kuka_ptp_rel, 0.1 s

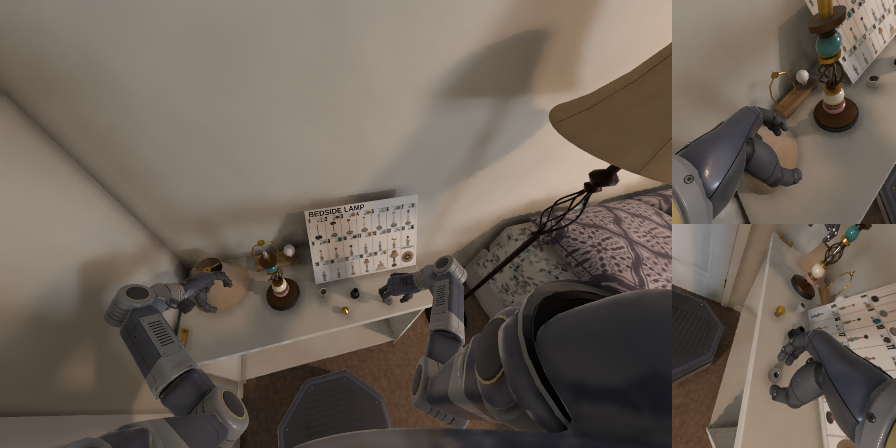R joints 42 6 -5 74 36 -92 -109, 353 -285 53, 0 1 -100, 34 94 0, 40, tips 15 19 124, 24 74 125, 6 74 125, -10 41 66, -22 39 59. L joints 1 13 34 86 30 -86 -56, 453 270 153, -9 -19 -98, -90 43 0, 64, tips 15 -7 125, 24 -87 126, 6 -86 125, -10 -40 66, -21 -39 60. Torso joints 715. Base. Camera 108 -18 832, 62 -15 -77, -23 -97 0

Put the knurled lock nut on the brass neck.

R: PTP_REL {A1 -0.44, A2 0.46, A3 -0.22, A4 -1.35, A5 0.19, A6 1.09, A7 -0.01}
